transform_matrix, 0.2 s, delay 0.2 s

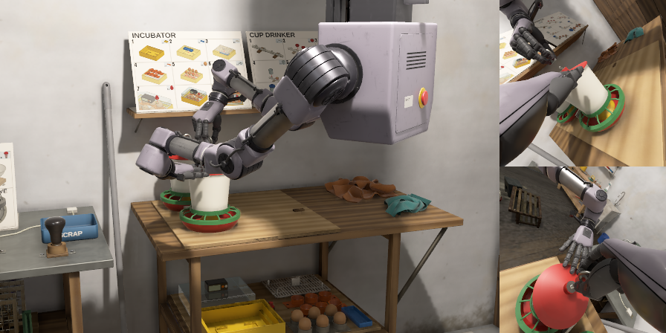R 647 -206 284, 0 0 -100, 7 100 0, 12, tips 15 35 124, 22 60 125, 5 63 125, -12 43 56, -28 40 50. L 631 -71 151, 13 -39 -91, -7 91 -40, 32, tips 55 -104 74, 31 -146 94, 5 -156 99, -20 -144 98, -44 -122 85. Base. Camera -566 1372 641, 54 -81 -21, -83 -56 0
right matrix: -0.998 0.067 0.001 0.647 0.067 0.998 0.000 -0.206 -0.001 0.000 -1.000 0.284; gripper: 0.012; thumb: 0.015 0.035 0.124; index: 0.022 0.060 0.125; middle: 0.005 0.063 0.125; ring: -0.012 0.043 0.056; little: -0.028 0.040 0.050
left matrix: -0.989 -0.068 0.132 0.631 -0.115 0.912 -0.393 -0.071 -0.094 -0.403 -0.910 0.151; gripper: 0.032; thumb: 0.055 -0.104 0.074; index: 0.031 -0.146 0.094; middle: 0.005 -0.156 0.099; ring: -0.020 -0.144 0.098; little: -0.044 -0.122 0.085
base: 0.000 0.000 0.000

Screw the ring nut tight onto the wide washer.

right matrix: -0.998 0.068 0.001 0.647 0.068 0.998 -0.001 -0.206 -0.001 0.000 -1.000 0.284; gripper: 0.001; thumb: 0.017 0.055 0.116; index: 0.021 0.051 0.121; middle: 0.005 0.049 0.119; ring: -0.012 0.042 0.056; little: -0.027 0.040 0.051
left matrix: -0.990 -0.071 0.126 0.631 -0.113 0.920 -0.375 -0.069 -0.089 -0.385 -0.918 0.136; gripper: 0.018; thumb: 0.056 -0.105 0.074; index: 0.031 -0.145 0.095; middle: 0.005 -0.145 0.110; ring: -0.020 -0.144 0.097
